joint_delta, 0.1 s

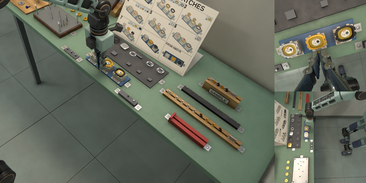R joints -8 54 -8 71 9 52 -1, 658 34 873, 4 0 -100, -2 -100 0, 5. Torso joints 370. Base. Camera 177 -503 1616, 51 36 -78, 67 -73 11

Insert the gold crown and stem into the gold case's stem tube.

R501505500490500504500495
